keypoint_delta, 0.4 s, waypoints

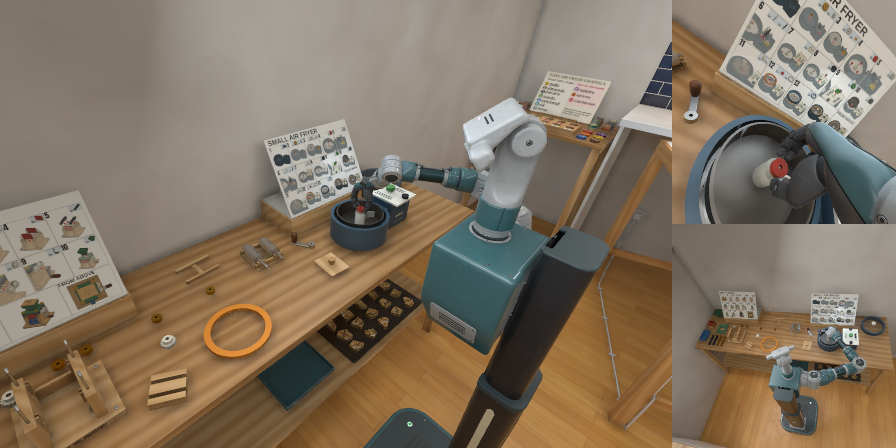R 126 682 1142, -2 100 0, -62 -1 79, 32, tips 14 23 124, 23 69 125, 6 71 125, -10 40 62, -22 40 56. Base. Camera 815, 3 55 83, 100 -5 0

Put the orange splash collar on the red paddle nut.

R500440500497500503504501496t500500500i500500500m500499500r500500504l501500504 B500500500
